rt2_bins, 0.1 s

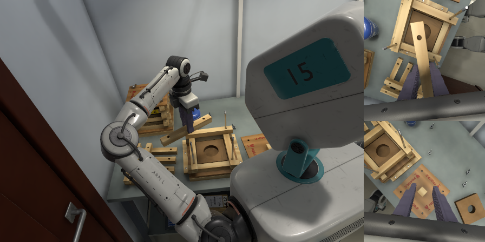R 378 -207 269, 36 13 -92, 34 -94 0, 40. L 454 140 259, 0 0 -100, -99 -15 0, 25. Base. Camera -154 321 846, 73 -19 -66, -37 -92 -14

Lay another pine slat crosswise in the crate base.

0 128 128 128 128 128 128 176 123 119 128 129 128 114 255 128 128 128
